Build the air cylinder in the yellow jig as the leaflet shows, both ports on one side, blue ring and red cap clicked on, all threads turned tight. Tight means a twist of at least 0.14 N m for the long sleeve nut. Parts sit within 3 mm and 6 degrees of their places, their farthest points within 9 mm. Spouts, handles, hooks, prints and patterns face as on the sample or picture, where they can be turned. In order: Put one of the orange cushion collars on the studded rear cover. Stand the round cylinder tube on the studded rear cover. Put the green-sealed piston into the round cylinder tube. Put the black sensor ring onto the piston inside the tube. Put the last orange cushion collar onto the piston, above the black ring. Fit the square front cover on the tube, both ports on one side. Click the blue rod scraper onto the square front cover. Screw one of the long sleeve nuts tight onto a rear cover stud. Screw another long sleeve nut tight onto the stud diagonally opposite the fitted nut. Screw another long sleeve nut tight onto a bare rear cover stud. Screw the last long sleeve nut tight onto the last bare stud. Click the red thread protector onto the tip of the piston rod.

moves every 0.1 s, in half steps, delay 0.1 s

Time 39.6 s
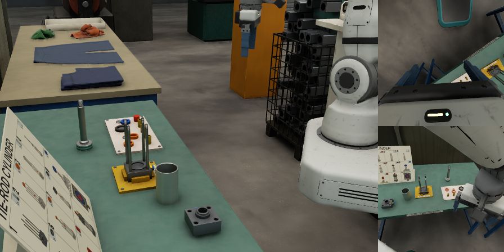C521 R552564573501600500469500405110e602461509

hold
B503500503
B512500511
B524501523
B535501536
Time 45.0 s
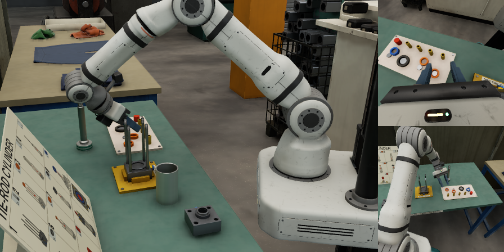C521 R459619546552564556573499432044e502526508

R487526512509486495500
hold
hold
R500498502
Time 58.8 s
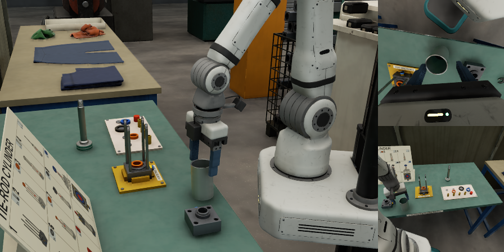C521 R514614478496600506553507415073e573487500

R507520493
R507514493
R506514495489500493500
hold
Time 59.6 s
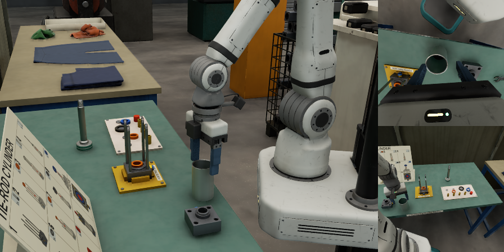C521 R514613478500600500553500415073e574486501

R501516510489500489500
R503528506
R504542502
R508550497
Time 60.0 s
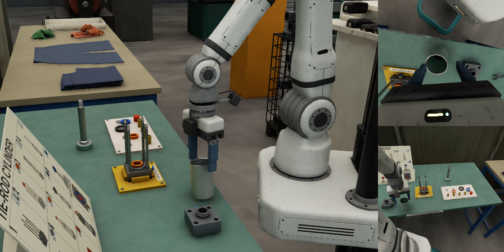C521 R513613480501600498553498415073e573486501

R511556495
R496502498500500500500
hold
hold
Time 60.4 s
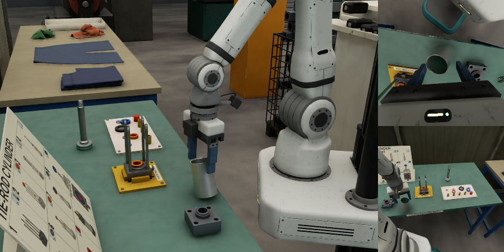C521 R512613480498600502553503415073e574487501

R504502500
hold
R504498498498500498500
R512498501
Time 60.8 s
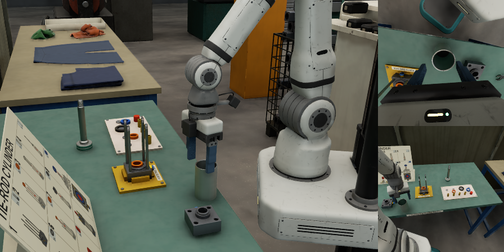C521 R512613480500600499553499415073e573487501

R518502500
R518508500500500498500
R512516499
R506524499
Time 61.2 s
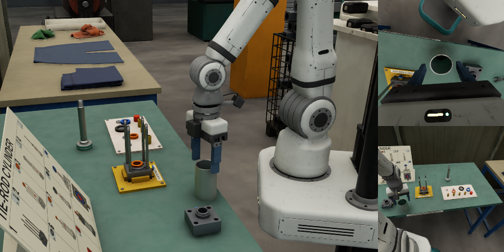C521 R515615480501600499553499415073e574486501

R502524500
R502516500
R500506500
hold
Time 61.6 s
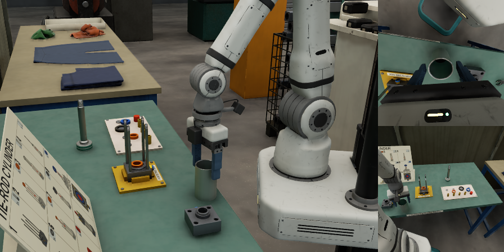C521 R516618480501600499553499415073e571487500

hold
R498500500500500500473
hold
R500500500
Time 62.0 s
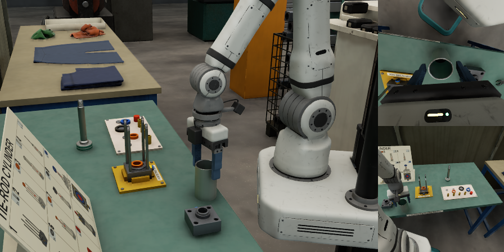C521 R516618480501600499553499415068e571487500

hold
hold
hold
hold
R500490500
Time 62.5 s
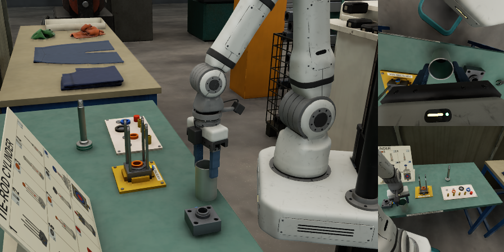C521 R516618480501600499553499415055e571487500

R500472500498502500500
R494444503498504500500
R489422505500506500500
R477406511500508500500
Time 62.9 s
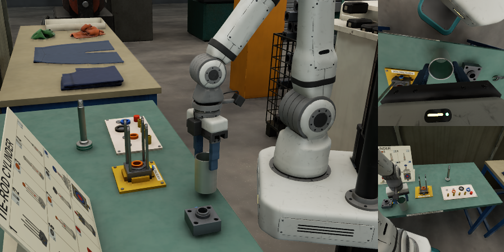C521 R515608480501600498551498414055e579486503

R466402516500510500500
R452406524500510500500
R443412527502510500500
R435418532502510500500
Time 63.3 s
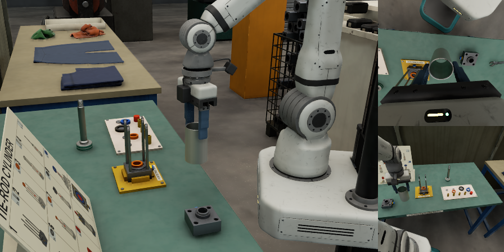C521 R504587485501600499544498410055e585486505

R429424534502510502500
R424430537500510502500
R418438538500510500500
R414446540500510500500
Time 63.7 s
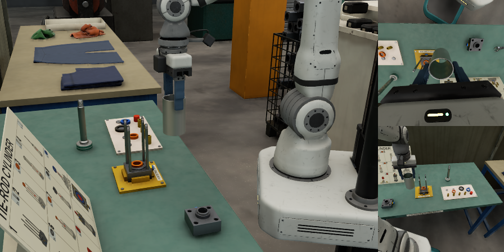C521 R491575492501600499538499408055e579486504

R410456542502508502500
R416474540502508502500
R425494535500508502500
R445514526500506500500
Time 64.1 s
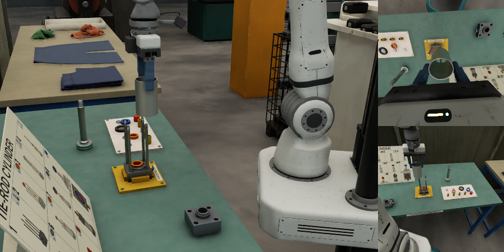C521 R473570501500600499532499405055e565488504

R468526516500504500500
R487524508
R496512502500502502500
R500502500
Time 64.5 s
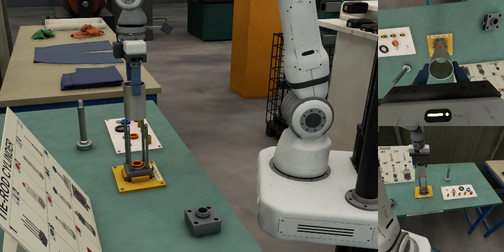C521 R470574502500600499530499405055e560489504

hold
hold
R502506500502500500500
R502512498504500500500
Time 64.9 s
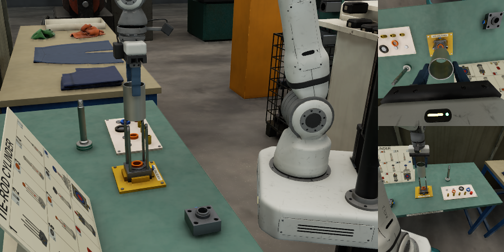C521 R470575502500600500530500405055e560489504

R502522498
R500528500
R500534502
R500536502
